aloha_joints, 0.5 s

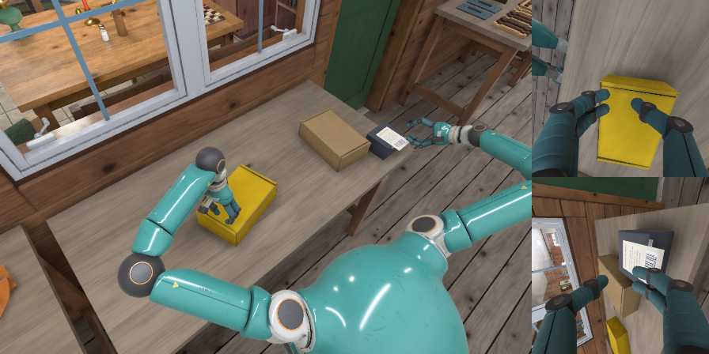R joints 87 140 -83 103 8 34 -86, 483 -557 148, 82 28 -51, -48 -16 -86, 33, tips 0 -26 145, 12 24 146, -12 24 147. L joints 138 85 -80 110 -62 99 91, 458 231 152, -8 -5 -100, 83 54 -9, 29, tips 0 24 145, 12 -23 147, -12 -23 147. Torso joints 274. Base. Camera -47 393 1006, 53 -32 -79, -47 -88 4
[2.415, 1.482, -1.392, 1.923, -1.083, 1.723, 1.592, 0.23, 0.000, 0.024, 0.145, 0.012, -0.023, 0.147, -0.012, -0.023, 0.147, 1.526, 2.439, -1.449, 1.795, 0.147, 0.601, -1.498, 0.26, 0.000, -0.026, 0.145, 0.012, 0.024, 0.146, -0.012, 0.024, 0.147, 0.274, 0.000, 0.000, 0.000]

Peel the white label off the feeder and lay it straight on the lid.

[2.416, 1.480, -1.392, 1.924, -1.083, 1.722, 1.595, 0.23, 0.000, 0.024, 0.146, 0.012, -0.022, 0.147, -0.012, -0.022, 0.147, 1.525, 2.436, -1.449, 1.791, 0.147, 0.602, -1.498, 0.26, 0.000, -0.025, 0.145, 0.012, 0.024, 0.147, -0.012, 0.024, 0.146, 0.274, 0.001, 0.024, -0.078]
